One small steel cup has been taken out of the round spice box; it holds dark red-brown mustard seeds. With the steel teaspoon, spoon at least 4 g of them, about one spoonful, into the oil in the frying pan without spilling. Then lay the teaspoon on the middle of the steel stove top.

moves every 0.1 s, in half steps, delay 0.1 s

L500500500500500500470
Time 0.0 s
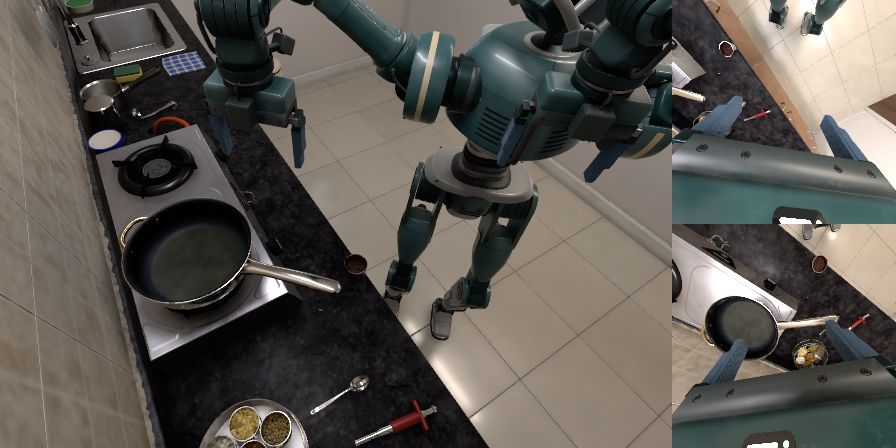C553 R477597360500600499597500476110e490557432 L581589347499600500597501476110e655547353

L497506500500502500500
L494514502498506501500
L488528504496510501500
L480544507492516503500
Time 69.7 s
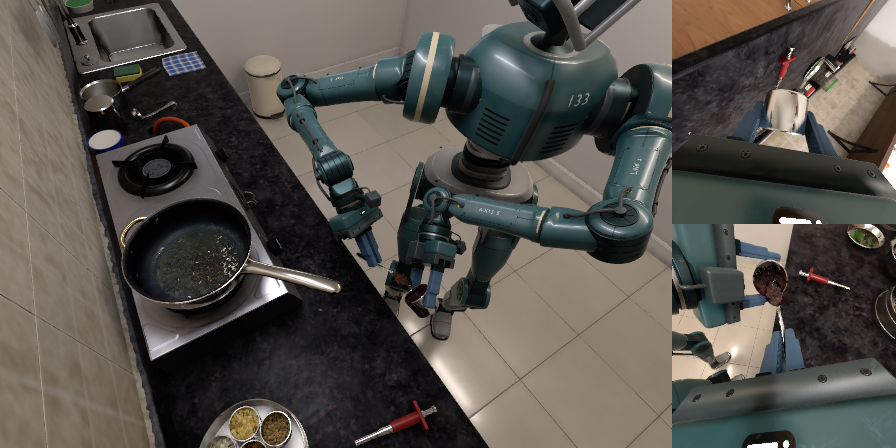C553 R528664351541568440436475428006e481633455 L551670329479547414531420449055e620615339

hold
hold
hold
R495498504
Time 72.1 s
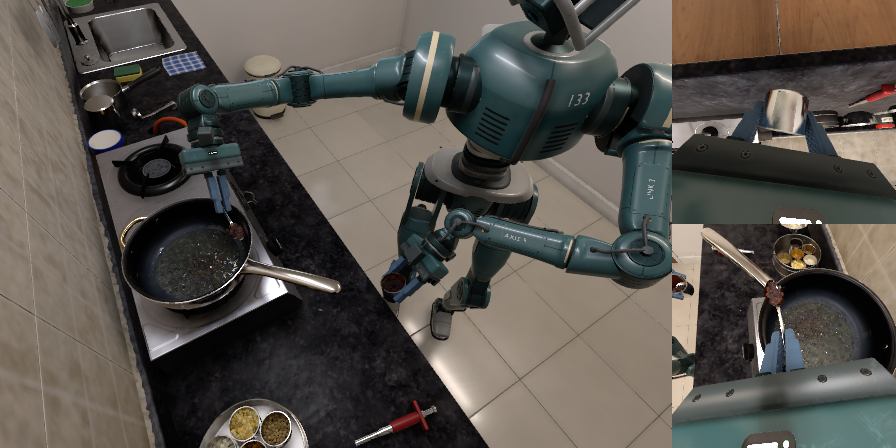C553 R444642368520569431416475451006e481628459 L536689350433565466529481406055e637632336

R417494512514508509500 L442520566520528517500
R436492508521506515500 L444520562519528516500
R458492504525502517500 L448520554515524514500
R478492501529500519500 L458520541511518512500
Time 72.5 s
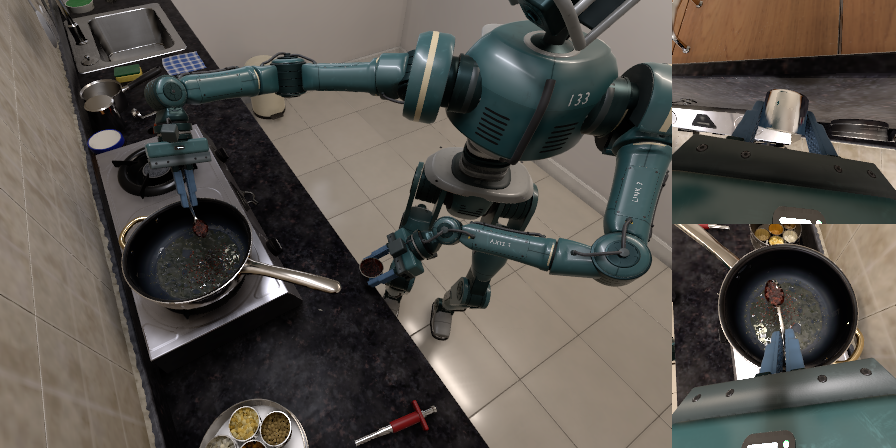C553 R430641370511579440417475451006e476617453 L524694362421560488512496401055e633638340

R492490499531500519500 L466520528508512507500
R500490497533500521500 L477518512505506504500e481508514
R504492495533500521500 L485516504e486504511
R505492494534500519500 L492512499
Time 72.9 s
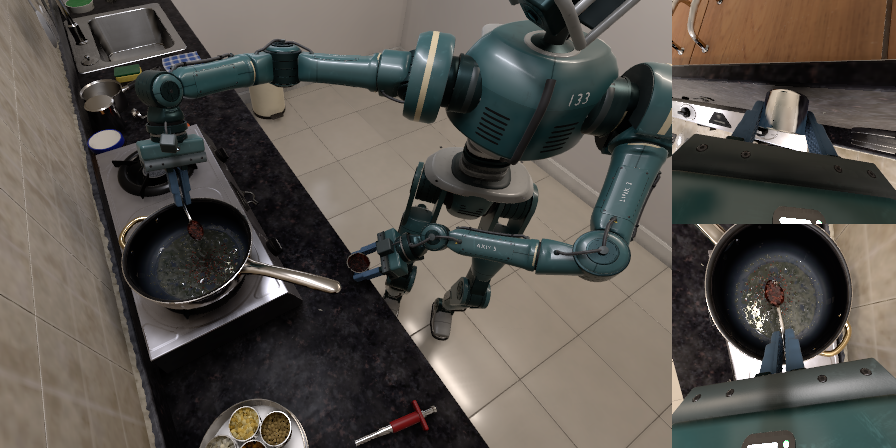C553 R429639370498592460420475445006e475607449 L519698366418558495506500400055e629641343

R504492492534500519500 L494508499
R506492491531500519500
R506494491531500519500 L500502500500500500530
R507494490533500521500 L500500500
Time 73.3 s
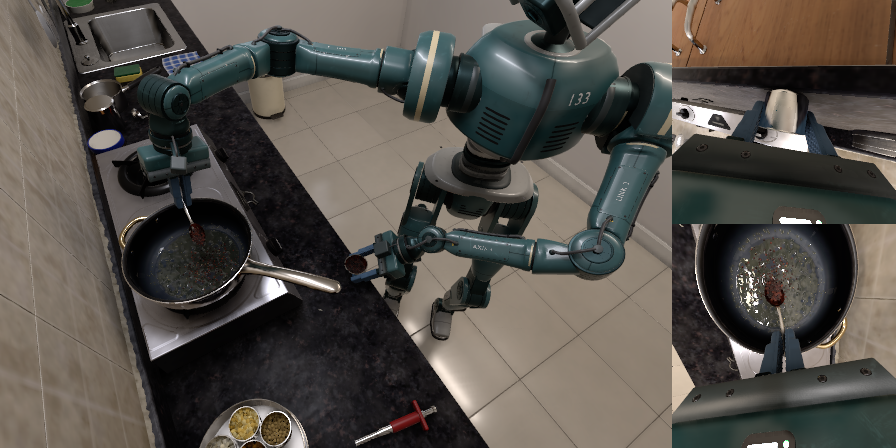C553 R430638368485597484424478439006e474597442 L518699366418558495506500400055e629641344

R506494488534500519500e503456450
R508496487533500518500
R508498487530500517500
R506498488528500517500
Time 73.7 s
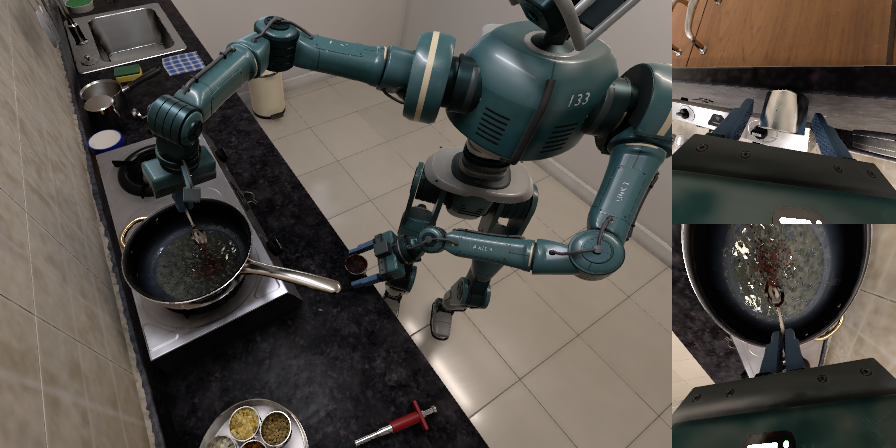C553 R432637365471595507426483435006e475588431 L518699366418558495506500400085e629642344

R506498491522500513500
R504498495514502509500 L507494500
R498496501505504504500 L518488501
R494492509499510498500 L534476502
